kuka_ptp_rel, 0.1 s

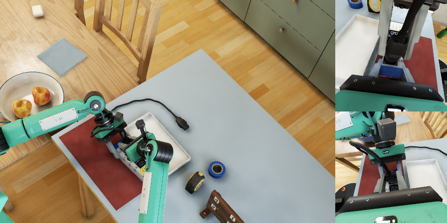R joints 43 10 -36 82 -112 79 -46, 654 43 93, 5 74 -68, 100 -7 0, 30. L joints 40 18 -34 76 -104 82 -65, 652 53 24, -5 -72 -69, -100 7 0, 50. Torso joints 612. Camera -17 -537 1656, 47 30 -83, 66 -75 10

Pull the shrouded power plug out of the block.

R: PTP_REL {A1 0.18, A2 -0.01, A3 0.01, A4 0.04, A5 0.06, A6 0.12, A7 0.17}
R: GRIP(20.2)
L: GRIP(39.5)
